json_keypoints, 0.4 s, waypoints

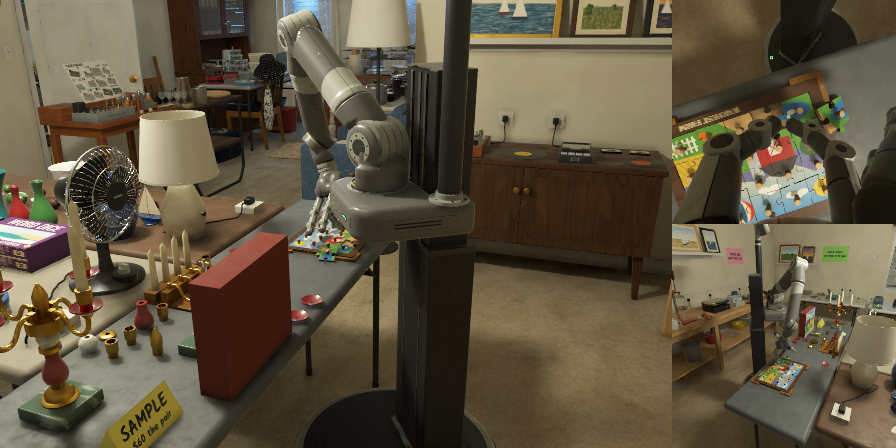R 48 -385 86, -20 31 -93, 84 54 0, 4, tips 0 -15 176, 30 124 158, 0 13 178, -30 124 157. Base. Camera 480 1321 722, -22 -92 -34, -97 24 -2
{"arm": {"points": [71.9, -423.1, 197.4, 37.4, -392.1, 86.0, 57.9, -378.8, 86.0], "thumb": [0.0, -15.2, 175.7], "index": [30.3, 123.7, 157.5], "middle": [0.0, 12.5, 177.7], "ring": [-30.3, 124.3, 157.2]}, "base": [0.0, 0.0, 0.000]}

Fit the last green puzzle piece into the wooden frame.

{"arm": {"points": [84.1, -398.5, 198.3, 45.3, -377.8, 84.5, 84.4, -358.8, 82.9], "thumb": [0.0, -25.0, 175.8], "index": [30.3, 124.3, 157.0], "middle": [0.0, 22.5, 177.7], "ring": [-30.3, 124.4, 157.2]}, "base": [0.3, 0.0, -0.001]}
